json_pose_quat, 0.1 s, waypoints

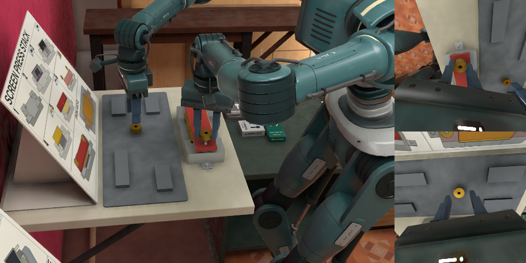R 533 -42 57, 1 0 -100, 21 -98 0, 44. L 370 82 77, 0 0 -100, 94 -34 0, 28. Base. Camera 529 1063 759, -12 -82 -57, -99 12 3
{"right": {"position": [0.533, -0.042, 0.057], "rotation": [0.001, -0.995, -0.104, -0.005], "gripper": 0.044}, "left": {"position": [0.370, 0.082, 0.077], "rotation": [0.001, -0.819, -0.574, -0.001], "gripper": 0.028}, "base": [0.000, 0.000, 0.000]}

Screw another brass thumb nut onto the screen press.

{"right": {"position": [0.531, -0.037, 0.025], "rotation": [0.001, -0.995, -0.095, -0.001], "gripper": 0.043}, "left": {"position": [0.370, 0.082, 0.067], "gripper": 0.019}}
